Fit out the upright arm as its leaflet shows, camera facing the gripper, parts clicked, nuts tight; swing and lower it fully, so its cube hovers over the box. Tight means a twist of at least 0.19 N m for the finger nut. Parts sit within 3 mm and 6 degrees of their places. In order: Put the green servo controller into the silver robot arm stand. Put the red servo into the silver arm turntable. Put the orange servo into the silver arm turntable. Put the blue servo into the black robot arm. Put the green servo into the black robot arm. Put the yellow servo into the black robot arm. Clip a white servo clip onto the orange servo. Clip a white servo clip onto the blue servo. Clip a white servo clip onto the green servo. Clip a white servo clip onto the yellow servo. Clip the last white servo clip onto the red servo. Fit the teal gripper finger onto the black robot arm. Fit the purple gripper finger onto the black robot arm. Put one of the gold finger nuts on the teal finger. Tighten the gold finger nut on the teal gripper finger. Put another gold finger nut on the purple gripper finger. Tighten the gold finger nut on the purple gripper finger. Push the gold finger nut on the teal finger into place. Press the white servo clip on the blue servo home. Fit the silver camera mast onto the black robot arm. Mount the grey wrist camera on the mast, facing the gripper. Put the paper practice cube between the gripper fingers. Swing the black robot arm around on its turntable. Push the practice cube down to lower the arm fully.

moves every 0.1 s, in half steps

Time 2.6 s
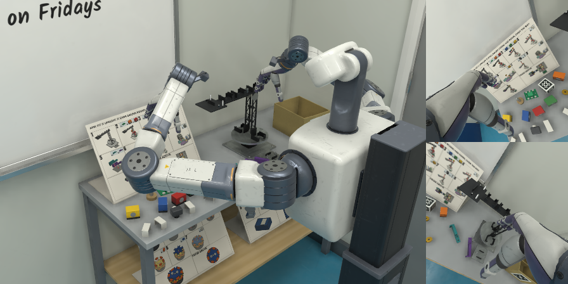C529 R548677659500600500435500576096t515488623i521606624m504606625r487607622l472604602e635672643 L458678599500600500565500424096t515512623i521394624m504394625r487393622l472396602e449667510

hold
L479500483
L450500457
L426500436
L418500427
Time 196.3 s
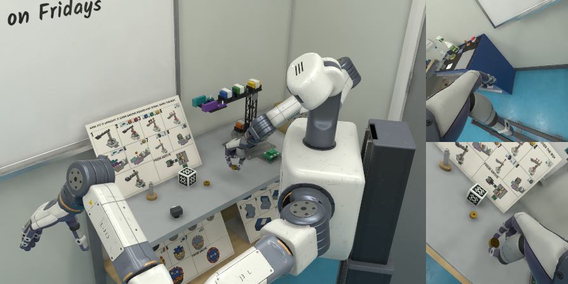C529 R517738636499600500421499561009t515530624i516563626m507544564r490541557l478541552e607645628 L408678452500600500598500480096t515512623i521394624m504394625r487393622l472396602e478669391

R494390538500510500500
R494390538500512500500m500501499r500502499l500501499
R494392538498512501500e519460471
R494392538498512501500e518468473
R494390538498510501500e514474478
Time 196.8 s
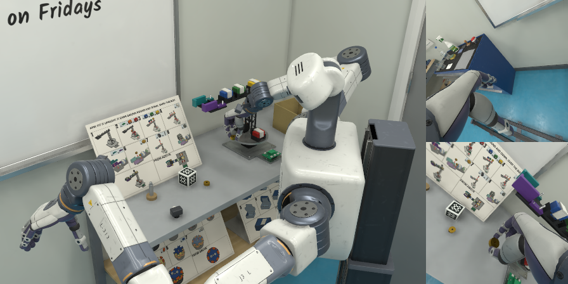C529 R516711645499600500427499569009t515530624i516563626m507545562r490543556l478542551e612634621 L408678452500600500598500480096t515512623i521394624m504394625r487393622l472396602e478669391

R494392538500510500500
R490392540500512500500
R482400548500514500500
R474408558499516498500
R459428573499516498500
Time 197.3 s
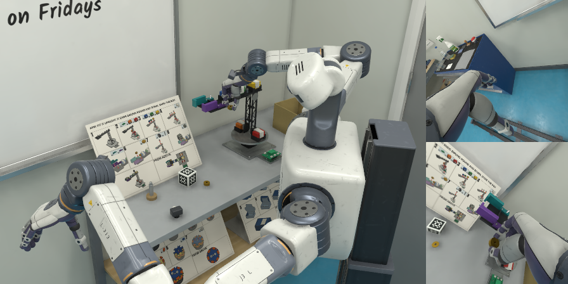C529 R512685656499600500435499576009t515530624i516563626m507545562r490543556l478542551e610630621 L408678452500600500598500480096t515512623i521394624m504394625r487393622l472396602e478669390

R447452583499518498500
R436480588500518500500
R432500589502516499500
R439514579502514499500
R454522561502512499500
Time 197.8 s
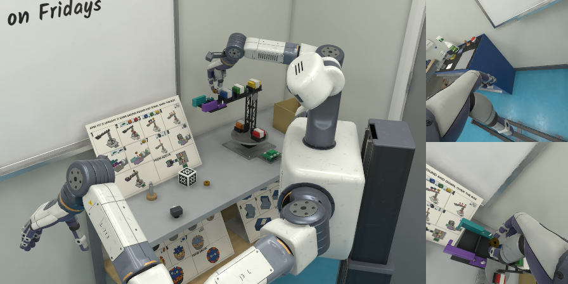C529 R498680677500600499446501584009t515530624i516563626m507545562r490543556l478542551e591639634 L408678452500600500598500480096t515512623i521394624m504394625r487393622l472396602e478669390

R472518538
R488510515503504501500
hold
hold
hold
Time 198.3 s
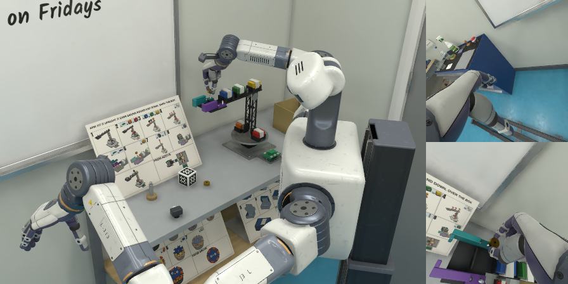C529 R494682682500600500450500586009t515530624i516563626m507545562r490543556l478542551e586643637 L408678452500600500598500480096t515512623i521394624m504394625r487393622l472396602e478669391

hold
R500502500t503512497
R501504497
R501508497
R502510499
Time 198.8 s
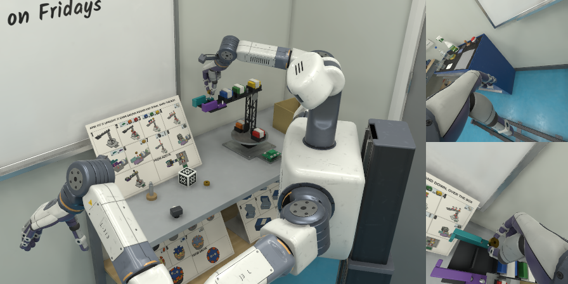C529 R494683681500600500450500586009t516530624i516563626m507545562r490543556l478542551e586643636 L408678452500600500598500480096t515512623i521394624m504394625r487393622l472396602e478669391

R500510500
R500510500
R500512500
R500512500
R499510498
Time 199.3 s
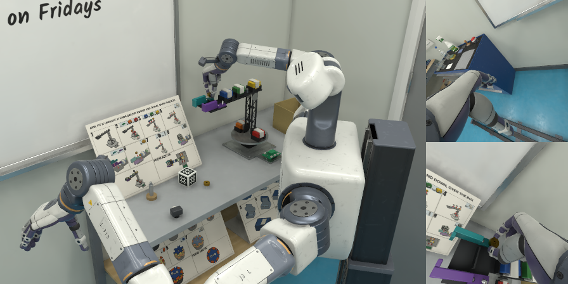C529 R494686682500600500450500586009t517530624i516563626m507545562r490543556l478542551e587643636 L408678452500600500598500480096t515512623i521394624m504394625r487393622l472396602e478669390

R499510498
R500512500
R502512499
R499498498
hold
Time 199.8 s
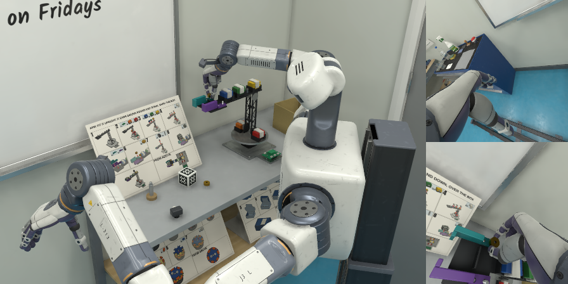C529 R494686681500600501450499586009t516531624i516564626m507545562r490543556l478542551e587643636 L408678452500600500598500480096t515512623i521394624m504394625r487393622l472396602e478669390

hold
hold
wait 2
Rt501506498i501494498m500500501r500500501l500500501
Rt500496500i500504500m500500502r500499502
Rt498495500i501505500m500500503l500499502
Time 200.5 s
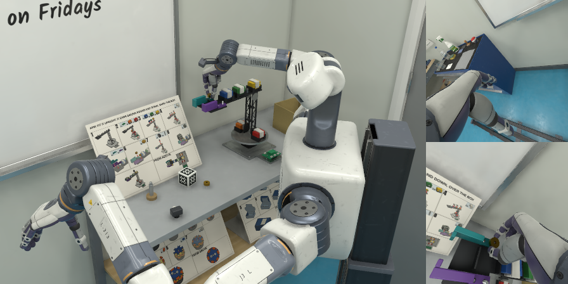C529 R494686681500600500450500586012t516528624i516565626m507545564r490543557l478542552e587643636 L408678452500600500598500480096t515512623i521394624m504394625r487393622l472396602e478669391

Rt493497500i506503500r500499502l501499502
Rt488501500i512499500m500500503r500500502l501499502
Rt486506500i514494500r500500502
Rt490508500i509493500r500500502l500500501
Rt499509500i502491499m500500501l500500501
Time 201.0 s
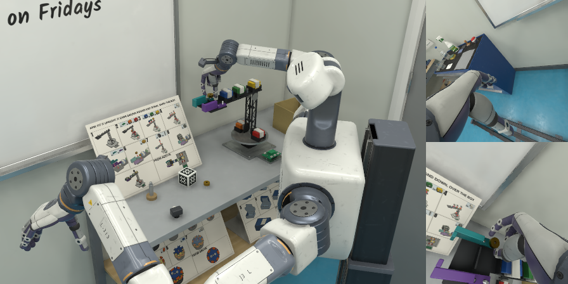C529 R494686681500600500450500586007t501532625i531562626m507545567r490542560l478541554e587643636 L408678452500600500598500480096t515512623i521394624m504394625r487393622l472396602e478669390

Rt506512499i495488498
Rt510513498i493487496m500499501r500500501
Rt511509499i495491497l500500501
Rt511508499i495492497m500500501
Rt512508498i495492497
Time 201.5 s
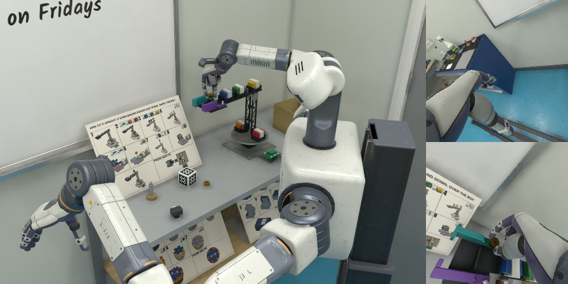C529 R494686681500600500450500586002t504534625i527559626m507544568r490542561l478541555e587643636 L408678452500600500598500480096t515512623i521394624m504394625r487393622l472396602e478669391

Ri494492496
Rt512510497i494491496
Rt513511497i494490496
Rt512512496i494489496
Rt511513496
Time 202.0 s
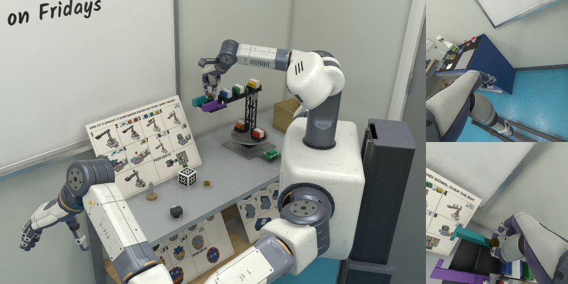C529 R494686681500600500449500586009t513530625i518563626m507544569r490542561l478541555e587643636 L408678452500600500598500480096t515512623i521394624m504394625r487393622l472396602e478669390

hold
Rt504500499i498501500r500500501
Rt503496499i498504500m500500501
Ri498505500
Rt496497500i503503500
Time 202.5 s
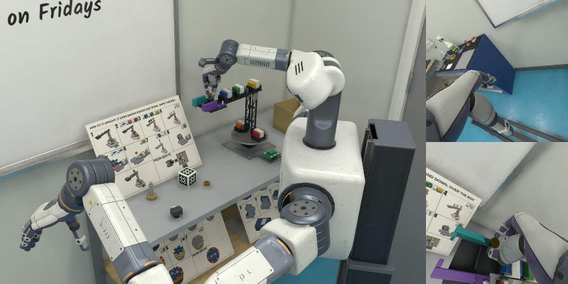C529 R494686681500600500450500586014t518527624i515567626m507544569r490542562l478541555e587643636 L408678452500600500598500480096t515512623i521394624m504394625r487393622l472396602e478669390

Rt489500500i510500500
Rt484504500i514495500
Rt486507500i513493500
Rt494509500i506492499
Rt503511500i498490498
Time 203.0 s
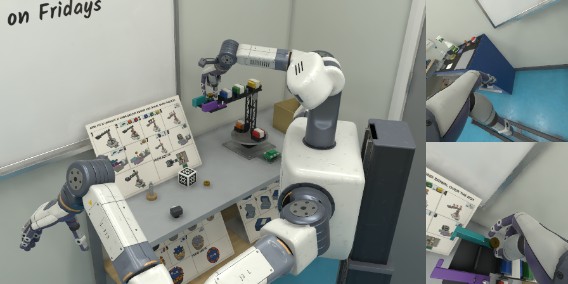C529 R494686681500600500450500586004t501533625i530560626m507544569r490542562l478541555e587643636 L408678452500600500598500480096t515512623i521394624m504394625r487393622l472396602e478669391

Rt509513499i493487497
Rt511509499
Rt511508499i495491497
Rt511508498
R500502500t512509498i495491496
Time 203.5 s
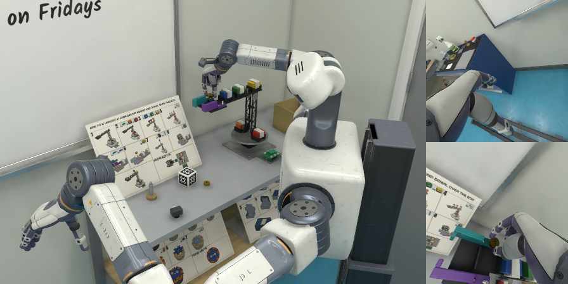C529 R494686681500600500450500586003t505534625i527559626m507544569r490542562l478541555e587643636 L408678452500600500598500480096t515512623i521394624m504394625r487393622l472396602e478669391

Rt512510497i494491496
Rt512510497i493491496
Rt512511496i493490496
Rt512512496
Ri497487496
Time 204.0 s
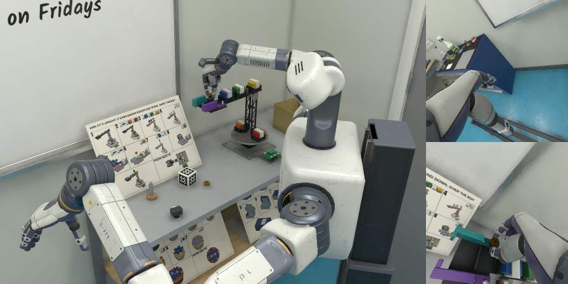C529 R494686681500600500450500586009t514530625i517563626m507544569r490542562l478541555e587643636 L408678452500600500598500480096t515512623i521394624m504394625r487393622l472396602e478669390

Rt505500500i497500500
Rt503498500i498503500
Rt502496500i499504500
Rt499496499i502503499
Rt492498500i507501500
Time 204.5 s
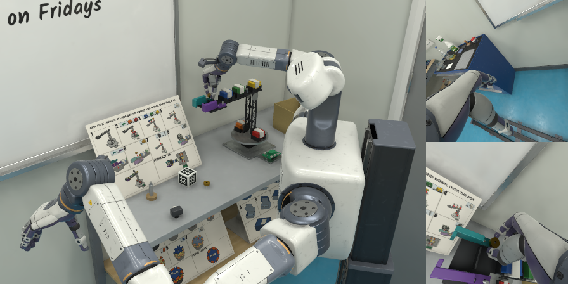C529 R494687681500600500450500586015t517526625i516567626m507545569r490542562l478541555e587643636 L408678452500600500598500480096t515512623i521394624m504394625r487393622l472396602e478669390

Rt486503500i513498500
Rt484506500i514494500
Rt490508500i509493500
Rt499510499i501490498
Rt508513499i495488497
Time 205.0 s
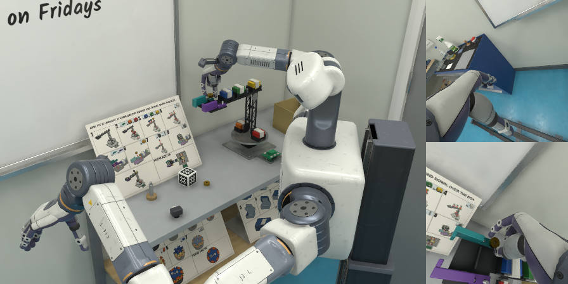C529 R494687681500600500450500586002t502534625i529559625m507545569r490542562l478541555e587643636 L408678452500600500598500480096t515512623i521394624m504394625r487393622l472396602e478669390

Rt510513498i493487496
Rt511508499i495491498
Ri495491497
Rt511508498i494491496
Rt512509497
Rt512510497i493491496
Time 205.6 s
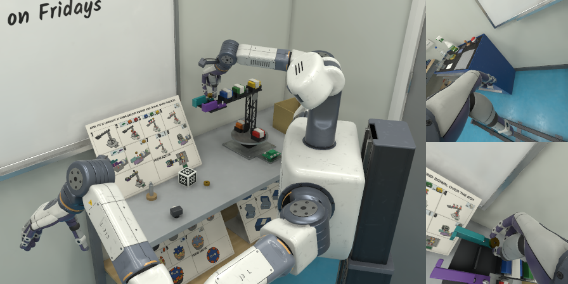C529 R494686681500600500450500586005t506533625i525560626m507545569r490542562l478541555e587643636 L408678452500600500598500480096t515512623i521394624m504394625r487393622l472396602e478669390

Rt513511496i494490496
Rt512512496i494489496
Rt511513496i496488496
hold
Rt503499500i498502500
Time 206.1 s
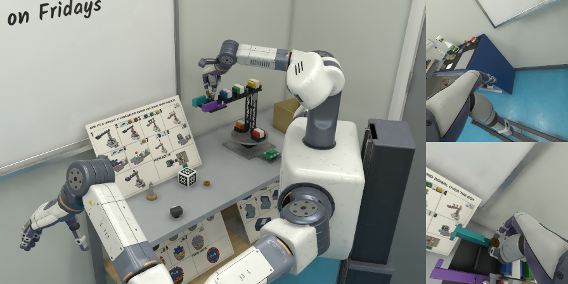C529 R494687682500600500450500586009t516530625i515563626m507545569r490542562l478541555e587643636 L408678452500600500598500480096t515512623i521394624m504394625r487393622l472396602e478669391

Rt502496500i499504500
Rt500496500i499504500
Rt495497500i505502500
Rt488501500i511499500
Rt484505500i515495500
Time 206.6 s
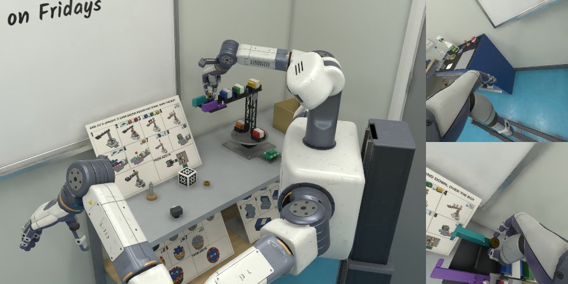C529 R494686681500600500450500586015t513526625i520567626m507545569r490542562l478541555e587643636 L408678452500600500598500480096t515512623i521394624m504394625r487393622l472396602e478669390

Rt488508500i512493500
Rt496509499i504492499
Rt505512499i497489498
Rt509513498i493487496
Rt511509499i494491497
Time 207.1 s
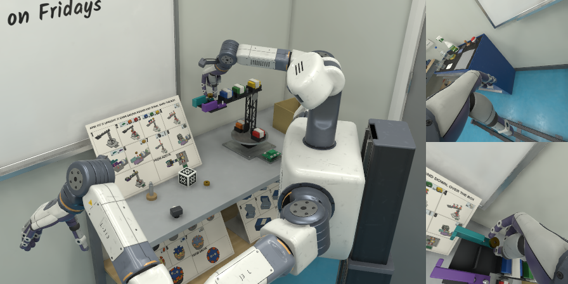C529 R494686681500600500450500586001t503535625i529558626m507545569r490542562l478541555e587643636 L408678452500600500598500480096t515512623i521394624m504394625r487393622l472396602e478669390

Rt511508499
Rt511508498i495491497
Rt512509497i495491496
Rt512510497i494491496
Rt512510497i493490496
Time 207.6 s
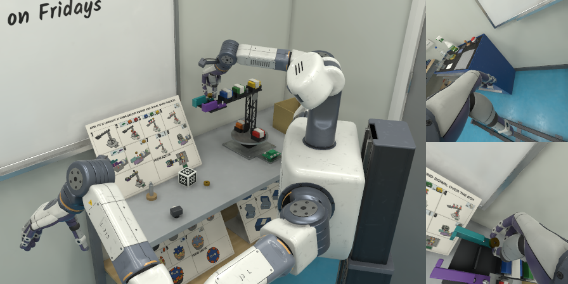C529 R494687681500600500450500586005t507532625i525561626m507545569r490542562l478541555e587643636 L408678452500600500598500480096t515512623i521394624m504394625r487393622l472396602e478669390

Rt512512496i493490496
Rt512513496i495488496
hold
Rt505500500i498501500
Rt502497500i498503500
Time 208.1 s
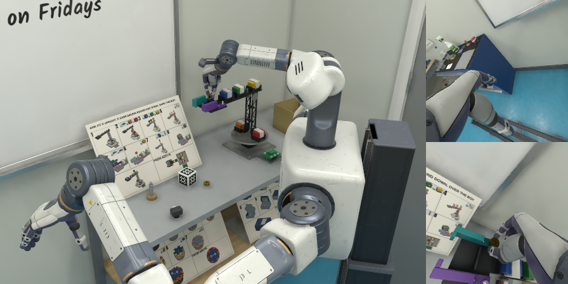C529 R494687682500600500450500586009t517530625i516564626m507545569r490542562l478541555e587643636 L408678452500600500598500480096t515512623i521394624m504394625r487393622l472396602e478669391

Rt501495500i499504500
Rt497496499i502503499
Rt491499500i509501500
Rt485504500i514497500
Rt485507500i514494500
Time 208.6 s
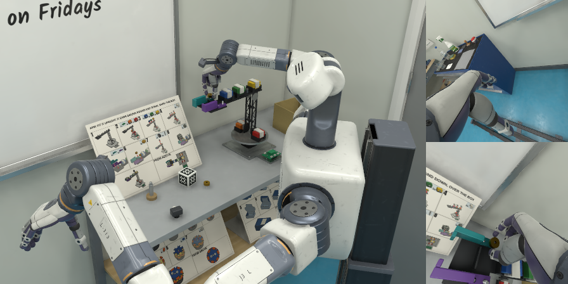C529 R494686681500600500450500586015t509526625i523567626m507545569r490542562l478541555e587643636 L408678452500600500598500480096t515512623i521394624m504394625r487393622l472396602e478669390

Rt492509499i508492499
Rt501511499i499490498
Rt508513498i493487497
Rt510512499i493487497
Rt511508499i495491498
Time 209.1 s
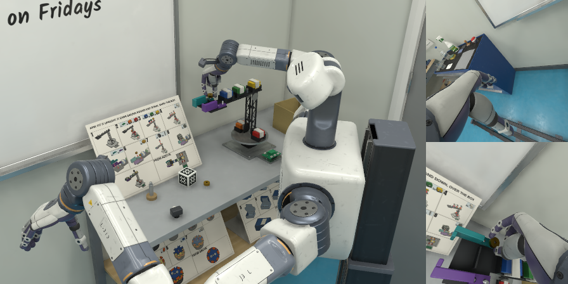C529 R494686681500600500450500586001t503535625i528558626m507545569r490542562l478541555e587643636 L408678452500600500598500480096t515512623i521394624m504394625r487393622l472396602e478669390

Rt511508499i495491497
Rt512508498i494492496
R500502500t512509497i494491496
Rt513510497i494491496
Rt512511496i494490496
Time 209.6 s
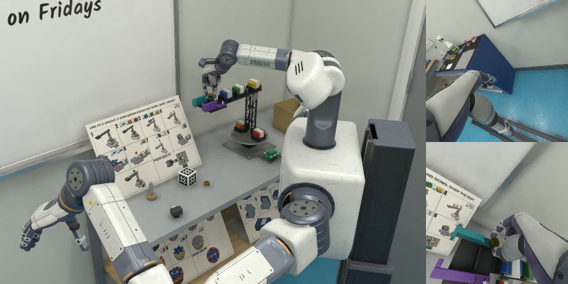C529 R494686681500600500450500586006t508532625i523561626m507545569r490542562l478541555e587643636 L408678452500600500598500480096t515512623i521394624m504394625r487393622l472396602e478669390

Rt512512496i495489496
Rt510513496i496488496
Rt508514496
Rt503498500i498502500
Rt502495500i499505500
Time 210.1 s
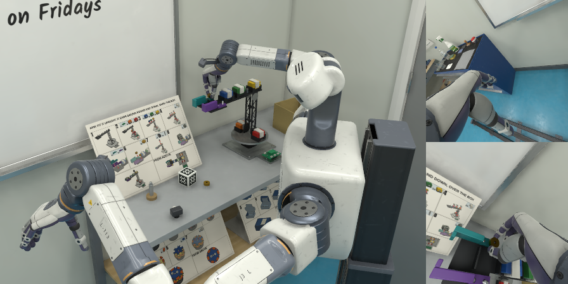C529 R494687682500600500450500586009t517530625i515564626m507545569r490542562l478541555e587643636 L408678452500600500598500480096t515512623i521394624m504394625r487393622l472396602e478669391

Rt499495500i500504500
Rt493498500i506502500
Rt487502500i512498500
Rt484506500i514494500
Rt489508500i510493500
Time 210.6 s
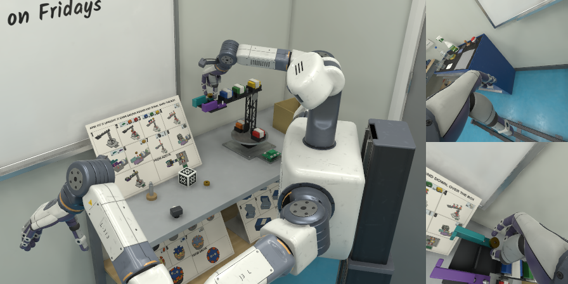C529 R494687681500600500450500586012t506528625i526566626m507545569r490542562l478541555e587643636 L408678452500600500598500480096t515512623i521394624m504394625r487393622l472396602e478669390

Rt498510499i503491499
Rt506512498i496489497
Rt510513498i493487496
Rt511508499i494491497
Rt511508499
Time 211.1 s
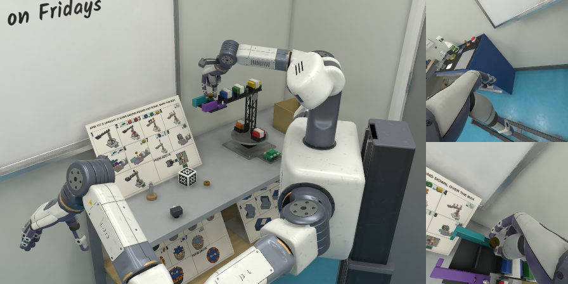C529 R494687681500600500450500586002t503535625i528559626m507545569r490542562l478541555e587643636 L408678452500600500598500480096t515512623i521394624m504394625r487393622l472396602e478669391

Ri495491497
Rt511509497i494491496
Rt512510497i493491496
Rt513510497i494490496
Rt513512496i495489496
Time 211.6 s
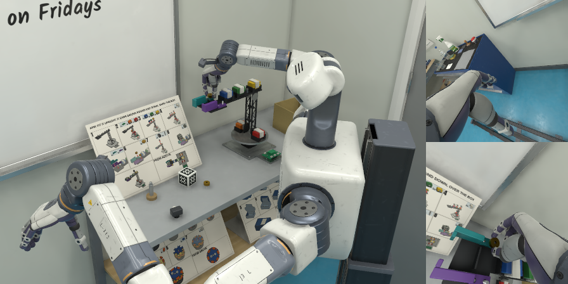C529 R494687681500600500450500586007t509531625i521562626m507545569r490542562l478541555e587643636 L408678452500600500598500480096t515512623i521394624m504394625r487393622l472396602e478669390

Rt511513496i496488496
Rt509514496
Rt504499500i497501500
Rt502496500i498504500
Ri499504500
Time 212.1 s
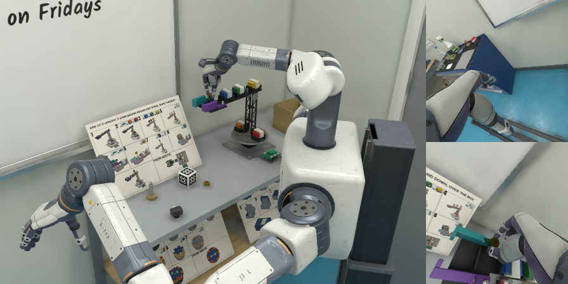C529 R494687681500600500450500586011t517529625i515565626m507545569r490542562l478541555e587643636 L408678452500600500598500480096t515512623i521394624m504394625r487393622l472396602e478669391

Rt496497500i504503500
Rt489500500i510500500
Rt484504500i514496500
Rt486507499i513493499
Rt494509499i506492499
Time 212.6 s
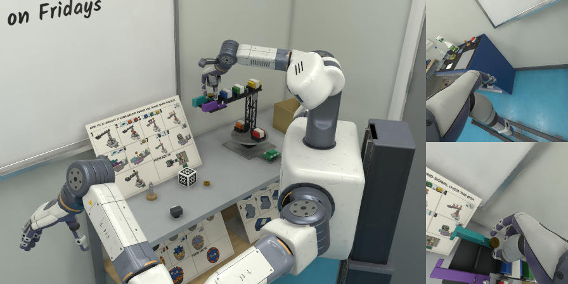C529 R494687681500600500450500586010t503529625i529564626m507545569r490542562l478541555e587643636 L408678452500600500598500480096t515512623i521394624m504394625r487393622l472396602e478669390

Rt503511499i498490498
Rt509513499i493487497
Rt512509500
Rt511508499i495491497
Rt511508498i495491497
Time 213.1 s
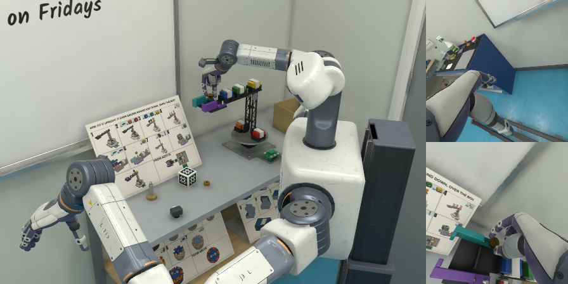C529 R494686681500600500450500586002t504535625i528559626m507545569r490542562l478541555e587643636 L408678452500600500598500480096t515512623i521394624m504394625r487393622l472396602e478669390

Rt511509497i494491496
Rt512509497i494491496
Rt512510497i493490496
Rt512511496
Rt512513496i495488496
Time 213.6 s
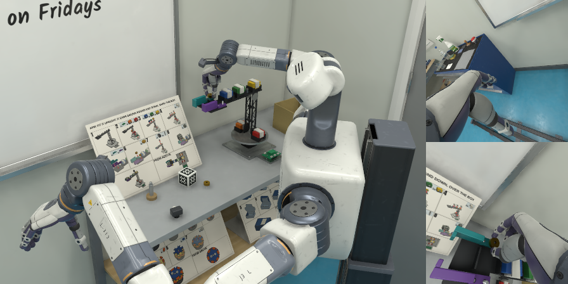C529 R494687681500600500449500586008t510531625i520563626m507545569r490542562l478541555e587643636 L408678452500600500598500480096t515512623i521394624m504394625r487393622l472396602e478669390

hold
Rt505500500i497501500
Rt503498500i498503500
Rt502496500i499505500
Rt499496499i501503499
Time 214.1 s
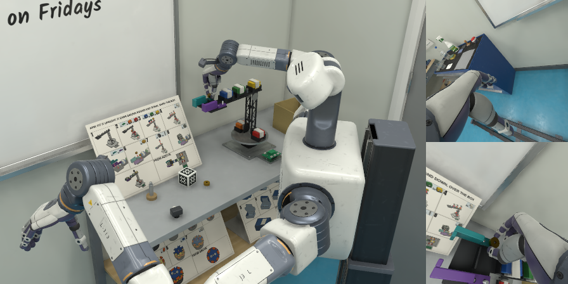C529 R494687681500600500450500586012t518528625i515566626m507545569r490542562l478541555e587643636 L408678452500600500598500480096t515512623i521394624m504394625r487393622l472396602e478669390

Rt492498500i507501500
Rt486503500i513497500
Rt484507500i514494500
Rt490508500i509492500
Rt499510499i501491498
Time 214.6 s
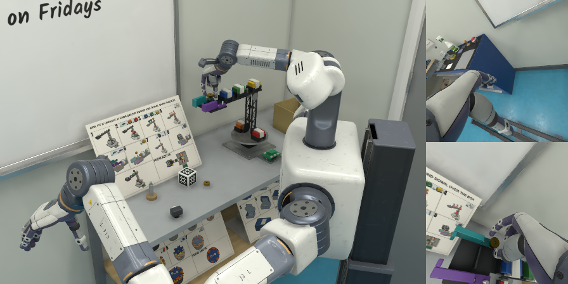C529 R494687681500600500450500586008t501531625i530563626m507545569r490542562l478541555e587643636 L408678452500600500598500480096t515512623i521394624m504394625r487393622l472396602e478669390

Rt508512499i495488497
Rt510513498i493487496
Rt511508499i495491498
Ri495491497
Rt511508498i494491496
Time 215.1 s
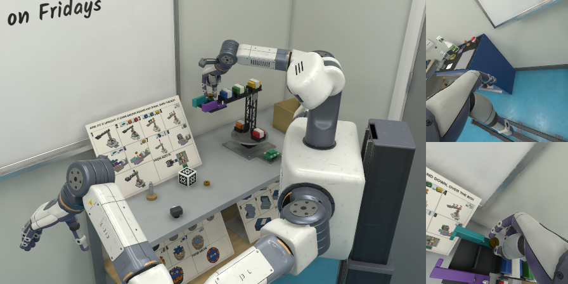C529 R494686681500600500450500586002t504535625i528559626m507545569r490542562l478541555e587643636 L408678452500600500598500480096t515512623i521394624m504394625r487393622l472396602e478669391

Rt512509497i494491496
Rt512510497i493491496
Rt513511496i494490496
Rt512512496i494489496
Rt511513496i496488496
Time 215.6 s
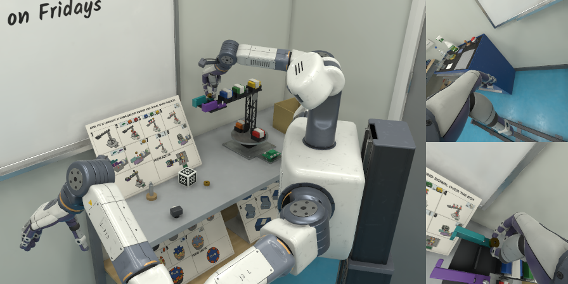C529 R494687681500600500449500586008t512531625i519563626m507545569r490542562l478541555e587643636 L408678452500600500598500480096t515512623i521394624m504394625r487393622l472396602e478669390

hold
Rt504499500i498502500
Rt502496500i498505500
Rt500496500i499504500
Rt495497500i505502500
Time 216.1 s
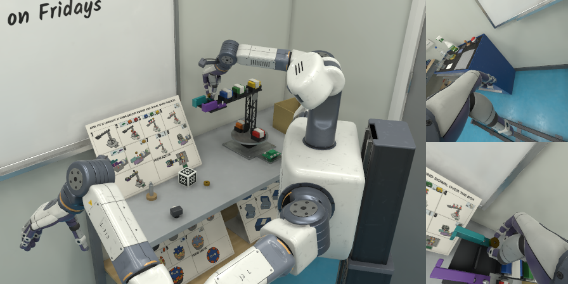C529 R494687681500600500450500586014t518527625i515567626m507545569r490542562l478541555e587643636 L408678452500600500598500480096t515512623i521394624m504394625r487393622l472396602e478669390

Rt488501500i511499500
Rt485505500i515495500
Rt487508500i511493500
Rt495509499i504492499
Rt505512499i497489498
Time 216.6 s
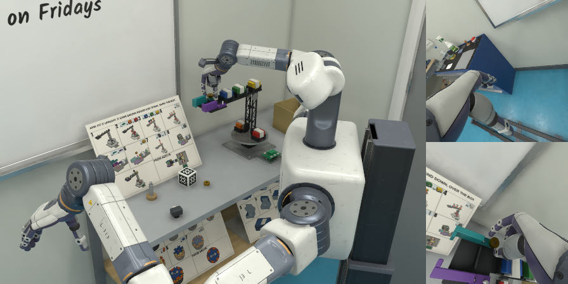C529 R494687681500600500450500586005t501533625i530561626m507545569r490542562l478541555e587643636 L408678452500600500598500480096t515512623i521394624m504394625r487393622l472396602e478669390

Rt510513498i494487496
Rt511508499i494490497
Rt511508499
Rt511508498
Rt511509497i494491496
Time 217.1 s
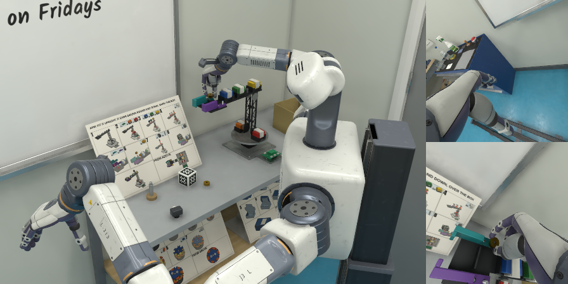C529 R494687681500600500450500586003t504534625i527559626m507545569r490542562l478541555e587643636 L408678452500600500598500480096t515512623i521394624m504394625r487393622l472396602e478669391

Rt512509497i493491496
Rt513510497i493491496
Rt513511496i494489496
Rt511513496i495488496
Rt509514496
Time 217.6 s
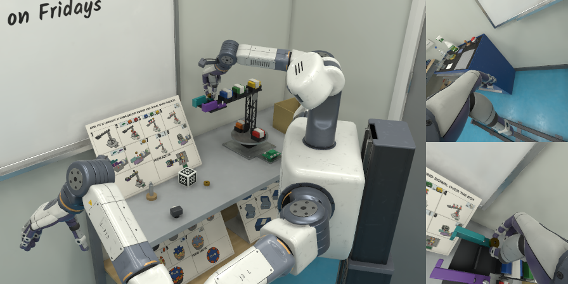C529 R494687681500600500449500586009t514530625i517563626m507545569r490542562l478541555e587643636 L408678452500600500598500480096t515512623i521394624m504394625r487393622l472396602e478669390

Rt504500500i498501500
Rt502497500i499503500
Rt501496500i499505500
Rt497497500i502503500
Rt491499500i509501500
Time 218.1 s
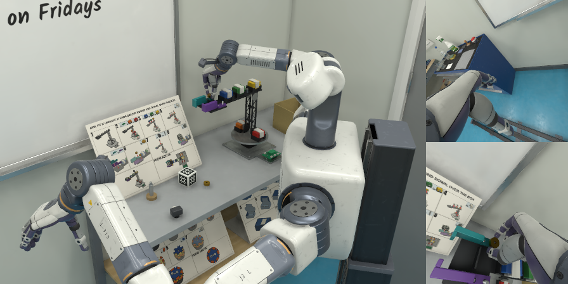C529 R494687681500600500450500586015t517527625i515568626m507545570r490542562l478541555e587643636 L408678452500600500598500480096t515512623i521394624m504394625r487393622l472396602e478669390

Rt485503500i514496500
Rt485507500i514493500
Rt492508499i508492499
Rt501511499i499490498
Rt509513498i494488496
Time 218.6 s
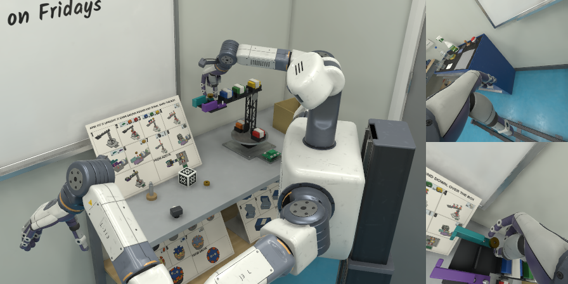C529 R494687681500600500450500586003t501534625i530559625m507545569r490542562l478541555e587643636 L408678452500600500598500480096t515512623i521394624m504394625r487393622l472396602e478669390

Rt510512498i493488496
Rt511508499i495491497
Rt511508499i495491497
Rt511508498i494491497
Rt512509497i493491496
